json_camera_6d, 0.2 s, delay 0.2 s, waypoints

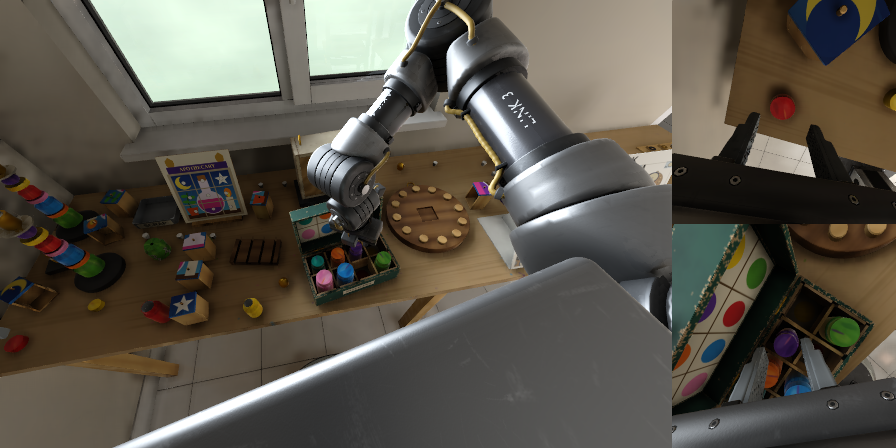R 55 37 630, 12 35 93, 90 35 -25, 39. L -780 251 537, 0 58 81, 96 -23 16, 55. Base. Head -20 54. Camera 661, 0 -58 -81
{"right": {"position": [0.055, 0.037, 0.630], "rotation": [0.409, -0.869, 0.279, 0.905, 0.347, -0.246], "gripper": 0.039}, "left": {"position": [-0.780, 0.251, 0.537], "rotation": [-0.276, -0.780, 0.562, 0.961, -0.226, 0.159], "gripper": 0.055}, "base": [0.000, 0.000, 0.000], "head": [-0.352, 0.949]}

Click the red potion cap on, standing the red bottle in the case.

{"right": {"position": [0.055, 0.037, 0.630], "rotation": [0.415, -0.864, 0.286, 0.902, 0.351, -0.251], "gripper": 0.039}, "left": {"position": [-0.781, 0.263, 0.553], "rotation": [-0.275, -0.780, 0.562, 0.961, -0.226, 0.157], "gripper": 0.055}, "base": [0.000, 0.000, 0.000], "head": [-0.350, 0.949]}
